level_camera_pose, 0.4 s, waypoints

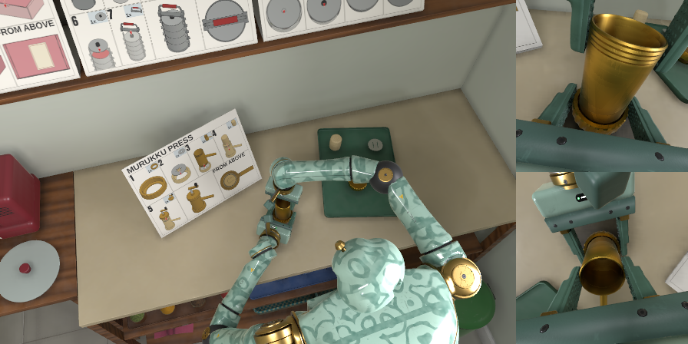R 39 1371 671, -1 100 0, -93 -1 36, 54. L 39 1450 675, 34 37 86, 93 -1 -36, 68. Base. Camera 1467, -3 86 50, 100 3 0
R510843418499600500407499536054 L510862419534537586593499464068 B500500500

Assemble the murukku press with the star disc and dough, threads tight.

R510843418499600500412499547042 L510862419535537586593500463056
